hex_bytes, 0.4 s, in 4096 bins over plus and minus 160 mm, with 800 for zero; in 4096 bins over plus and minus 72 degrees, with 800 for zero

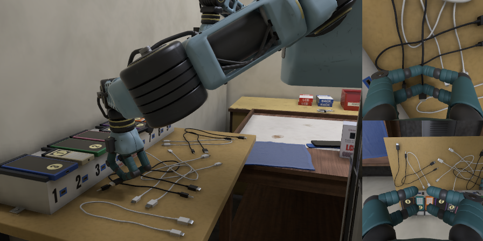R 84 74 1024, -6 100 3, -36 0 -93, 12, tips 19 -14 109, 19 14 109, -19 15 109, -19 -14 109. L -126 324 701, 8 99 8, 72 0 -70, 0, tips 19 5 110, 19 -7 111, -19 -6 108, -19 6 108. Base. Camera 1199, 0 24 97, 100 1 0

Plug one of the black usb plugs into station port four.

800800800800800800E368008008008008008008008008008008008008B97AA7D77C97F6913FE9800800800800800800800800800800800800800800800
